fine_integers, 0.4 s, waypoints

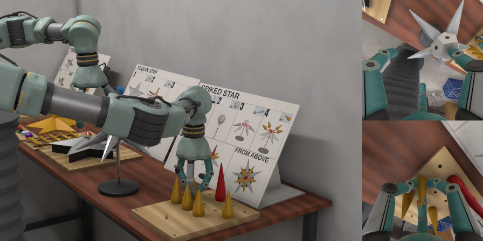R 596 -306 28, 0 -1 -100, 7 -100 1, 19, tips 0 -19 145, 14 8 145, -15 8 146. L 464 -42 202, 5 -4 -100, 78 -62 6, 114, tips 0 65 146, 56 -33 146, -56 -32 147. Base. Camera -465 -1342 595, 68 69 -25, 72 -70 0
59587,-30598,2819,31345,1103,2,1878,0,-1851,14545,1432,800,14535,-1509,840,14591,46442,-4190,20240,27812,13335,462,11410,0,6522,14649,5629,-3272,14625,-5610,-3245,14657,0,0,0

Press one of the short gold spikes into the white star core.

59636,-30595,4991,31352,1111,-17,378,0,78,13561,-732,-387,13074,870,-563,12911,46176,-4091,18921,28410,13480,9,11106,0,5961,14844,5667,-3283,14620,-5660,-3260,14697,-3,-6,-4
